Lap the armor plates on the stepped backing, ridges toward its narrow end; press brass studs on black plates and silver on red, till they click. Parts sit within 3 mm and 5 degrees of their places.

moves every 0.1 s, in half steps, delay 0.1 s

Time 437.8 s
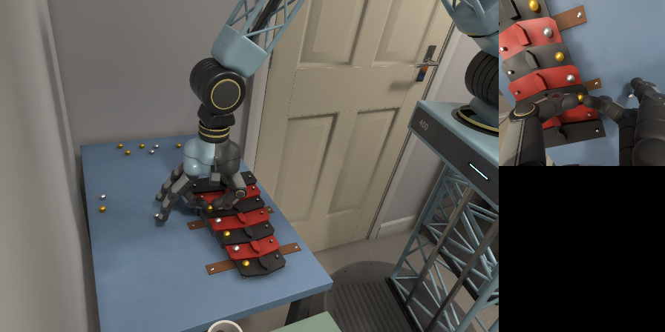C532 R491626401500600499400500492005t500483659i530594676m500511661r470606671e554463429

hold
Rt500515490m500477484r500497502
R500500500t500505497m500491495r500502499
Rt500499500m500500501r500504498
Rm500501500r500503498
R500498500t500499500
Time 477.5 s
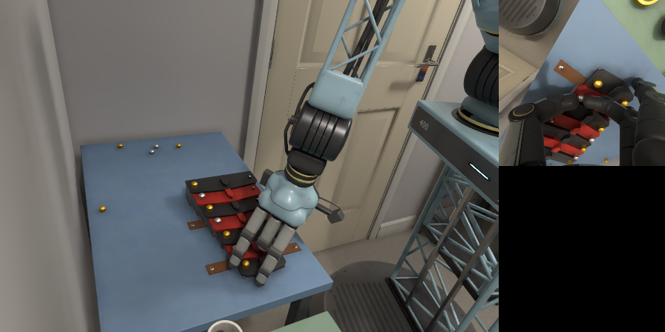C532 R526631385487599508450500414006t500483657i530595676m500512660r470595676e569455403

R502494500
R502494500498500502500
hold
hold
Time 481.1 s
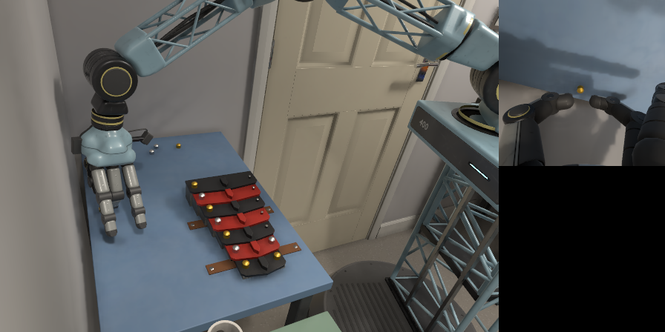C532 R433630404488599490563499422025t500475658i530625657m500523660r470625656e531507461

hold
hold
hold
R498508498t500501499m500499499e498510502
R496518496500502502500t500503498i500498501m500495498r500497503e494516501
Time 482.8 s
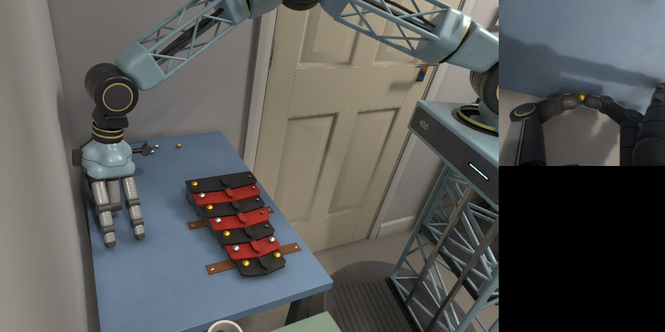C532 R432636404487599490562500422007t500483659i530625657m500513661r470625657e529512461

R500500500t500505496i500493506m500490493r500493506
R502488500t500507496i500491508m500489494r500493506
R504470498t500508496i500492506r500492506
R508444497500496500500i500492506r500492506
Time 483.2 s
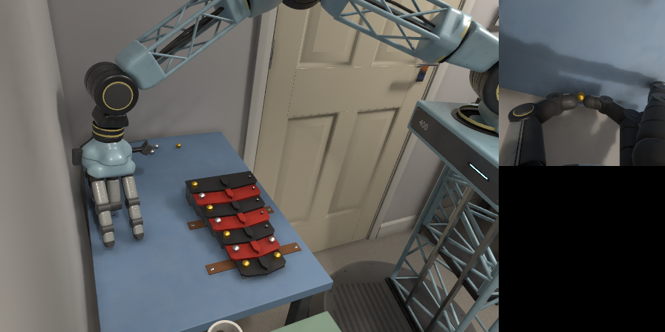C532 R432635404487599490562500422006t500482658i530618663m500512660r470618662e529511461

R514426498500492500500i500492506m500489494r500492506
R530422499500484500500i500492505r500492505
R554434496500476500500i500493505r500492505
R578458495500466500500i500496502r500492505
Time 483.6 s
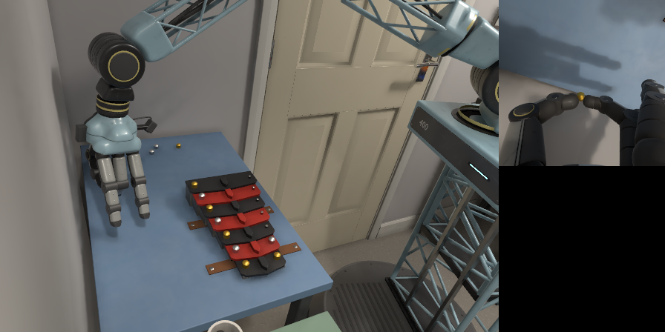C532 R437620403487599489569501427006t500483658i530608670m500512660r470608670e534501463

R596478493502456500500i500496502r500492505e536456548
R608494492502452500500i500500499r500494503
R616500491500450498500
R620502490500450498500
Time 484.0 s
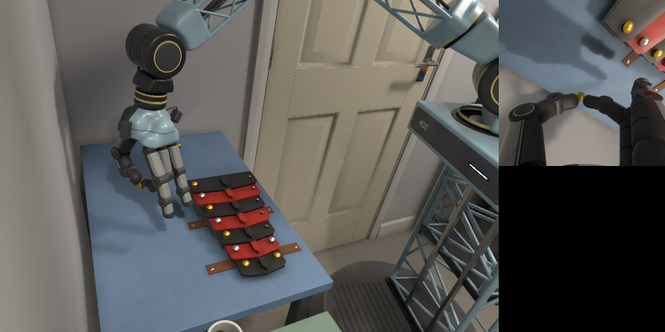C532 R458616401490599487588503453006t500483658i530600675m500512660r470599675e542490472

R618502491500448500500r500497501
R617502489500448500500e531478541
R619500488500450498500r500496501e529482539
R618500491500450498500e528482535
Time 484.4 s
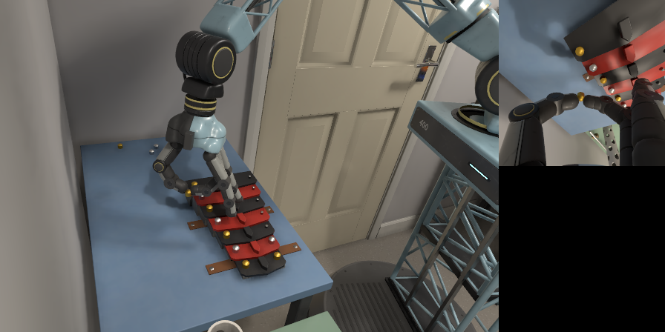C532 R484616399495599484599504489006t500483658i530601674m500512660r470596676e550482481

R618502491500450500500e526486531
R616506491500450500500
R610508490500450500500
R594518491500456498500
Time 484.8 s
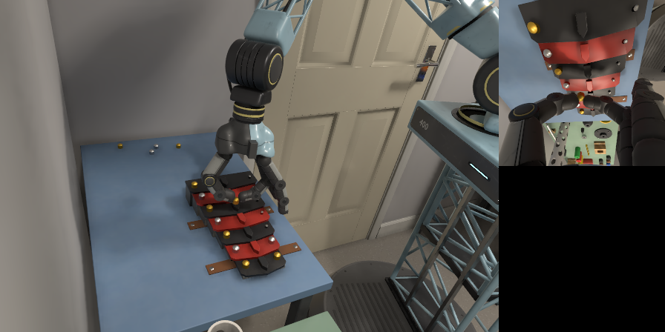C532 R509616397499599484596505526006t500483658i530601674m500512660r470594676e556478487

R576528491500464498500
R550530496500476498500
R530524497500486498500
R514516498
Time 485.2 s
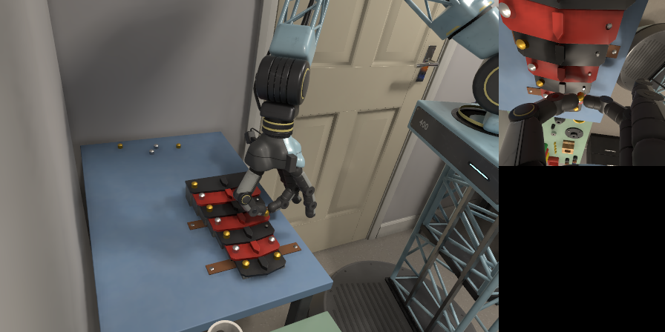C532 R523621395503599484588505548006t500483658i530601674m500512660r470594676e556478488

R504510500500498500500
hold
hold
hold
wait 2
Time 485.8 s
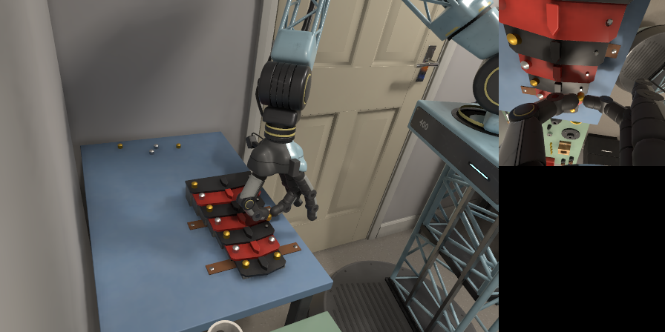C532 R524623395503599484587505550006t500483658i530601674m500512660r470594676e555479487

R500504498
R500510498
R500516498
R500518500
R500514500
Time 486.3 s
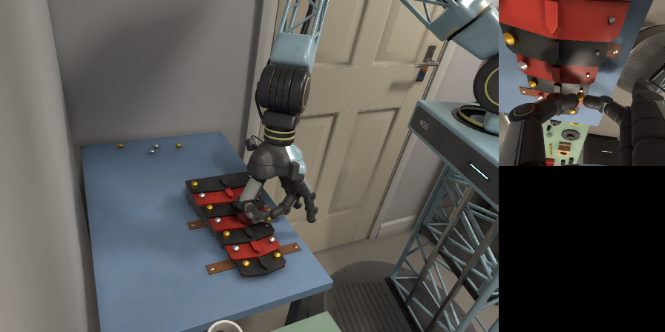C532 R524625394504599484587505550006t500483658i530601674m500512660r470594676e554480487

R500512500e494512505
R500510500e494512505
R500508500e496508500
R500504500e498502498
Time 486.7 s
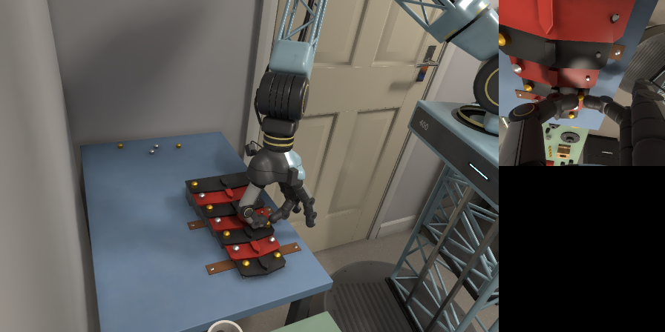C532 R524628394504599484587505550006t500483658i530601674m500512660r470594676e552483487

R500502500
hold
hold
Rt500512493i500508495m500482490r500503499
R500504500t500518488m500474482
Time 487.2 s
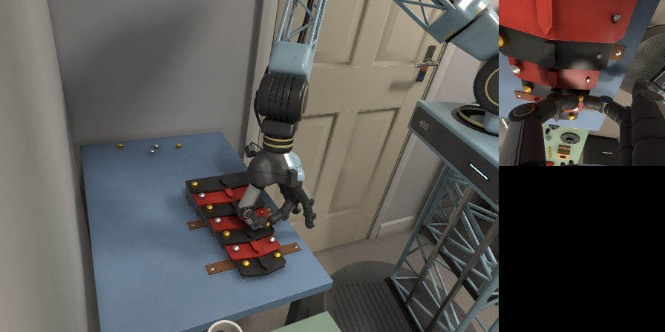C532 R524629394503599484587505550006t500483658i530601674m500512660r470594676e552483487

R500510500t500519488m500473481r500502500
R500514500t500520487i500504497m500472481r500499500
R500520500r500498501
R500524500t500519488m500471480
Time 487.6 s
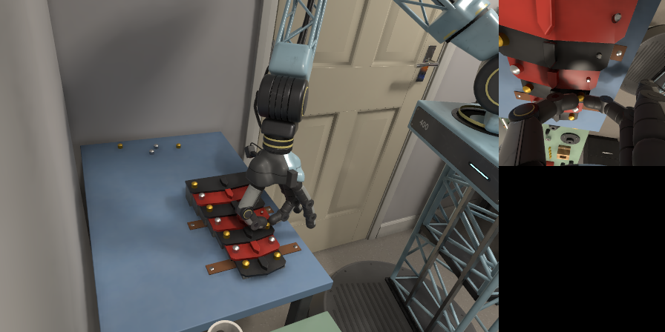C532 R524629394503599484587505550006t500483658i530606672m500512660r470597675e552483486

R500524500
R500522500500500498500
R500512500
R500504500
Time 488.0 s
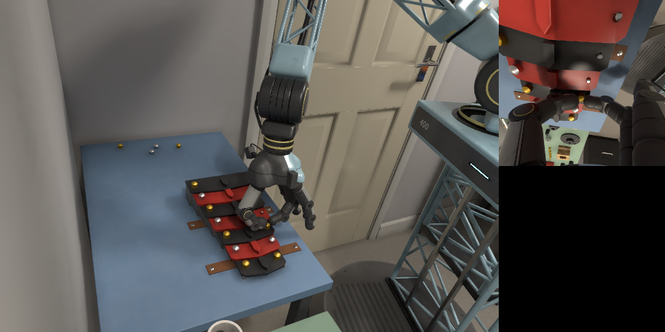C532 R524630394503599483587506550007t500483657i530603673m500513659r470595676e552483486

R500498500
R500494500
R500494500
hold
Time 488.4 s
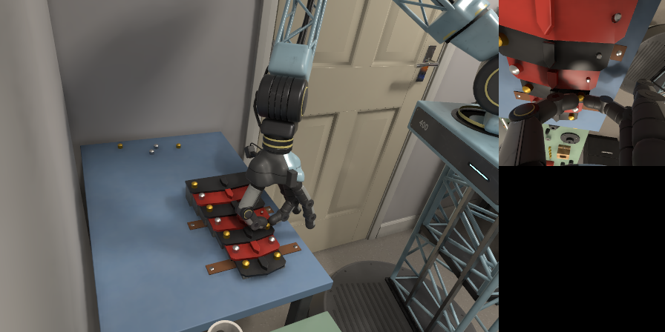C532 R524629394504599483587505550006t500483659i530603673m500512660r470595676e552483487

hold
R500498500t500510494i500503499m500484491
R500500500t500500499i500501500m500499500
Rt500499500m500501500
R500496500t500499500
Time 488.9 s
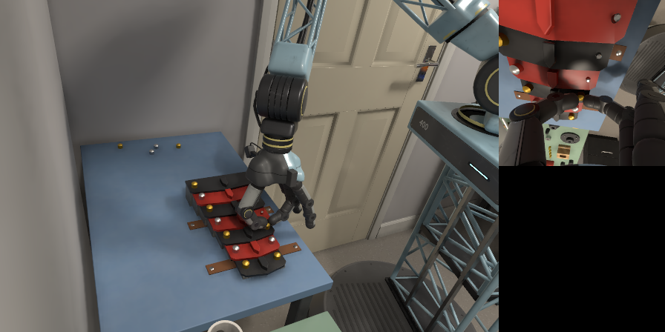C532 R524629394504599483587505550006t500483659i530605672m500512661r470595676e552483487

R500486500t500498500m500502500
R500472500i500503498m500503500r500504498
R496450504500502500500t500496499i500512492m500506499r500515492
R491434511502504500500t500494499i500510493m500508499r500517491
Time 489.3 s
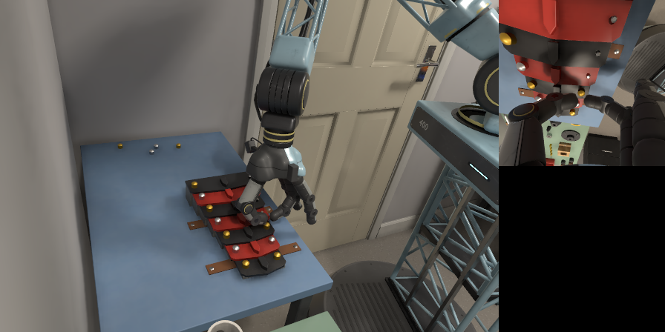C532 R524625394504599483587505549010t500481659i530603673m500514661r470597675e554481487

R479442525502508502500t500494499i500515489m500507499r500516490
R460462541504514502500i500508494m500505500r500515489
R441482561506520501500t500498500i500510492r500512490e519494522
R428496575508526501500i500507493r500509493e512500521
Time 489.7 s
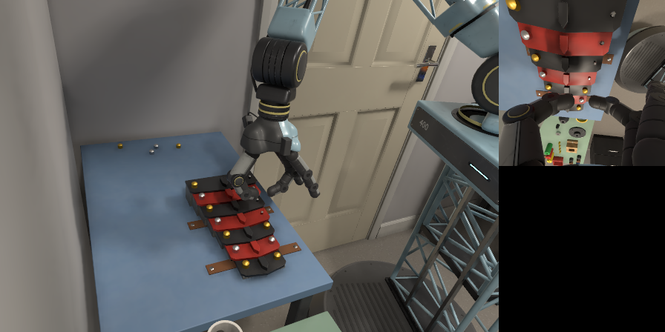C532 R518614401501599486590505542023t500475658i530618663m500522660r470618663e561474490

R419502586510528501500e508502515
R415500588510530503500i500504496e505504509
R414498590510530503500i500503497
R412498593512530503500i500503497
